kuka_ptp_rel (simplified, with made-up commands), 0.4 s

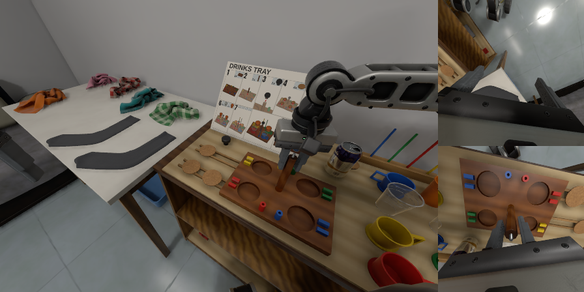R joints 116 67 -113 126 -81 85 -101, 348 -257 138, 0 0 -100, 37 93 0, 30. L joints 135 70 -113 118 -68 100 -133, 345 300 244, 0 0 -100, 0 100 0, 110. Torso joints 342. Base. Head -13 41. Camera 122 -19 443, 73 -16 -66, -22 -98 0

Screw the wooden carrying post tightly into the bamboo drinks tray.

R: PTP_REL {A1 0.58, A2 -0.03, A3 -0.56, A4 -0.10, A5 0.33, A6 -0.18, A7 -32.54}
R: GRIP(0.0)
L: PTP_REL {A1 0.06, A2 -0.03, A3 0.04, A4 -0.06, A5 0.07, A6 0.08, A7 -0.01}
